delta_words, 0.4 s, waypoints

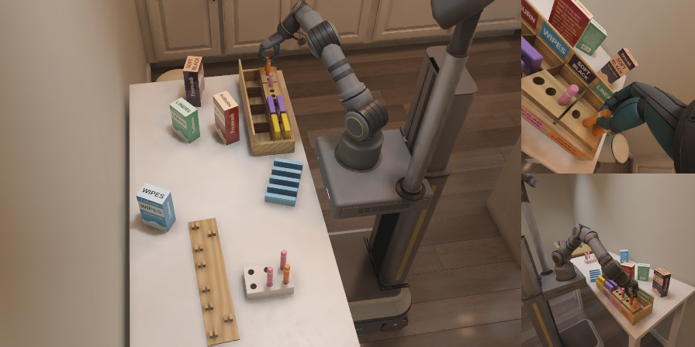R 37 1240 1593, -5 100 -1, -99 -5 -15, 9, tips 13 29 105, 18 52 105, 4 49 106. Base. Camera 1373, 0 76 65, 100 -1 0

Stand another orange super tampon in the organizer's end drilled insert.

R down 12 tipaway 0 close 9t499510497i500495499m500495498 B500500500
